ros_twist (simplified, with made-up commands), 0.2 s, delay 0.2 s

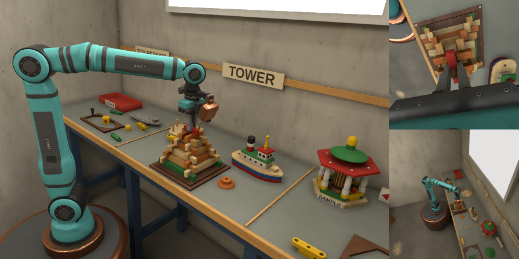R 558 -143 187, 0 1 -100, 91 41 0, 15. Base. Camera 155 -1129 636, 36 85 -40, 93 -38 4

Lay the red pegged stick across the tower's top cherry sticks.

twist: {linear: {x: 0.000, y: 0.000, z: -0.004}, angular: {x: -0.02, y: -0.01, z: 0.00}}
gripper: {position: 0.026}
cmd_vel: {linear: {x: 0.000, y: 0.000}, angular: {z: 0.00}}
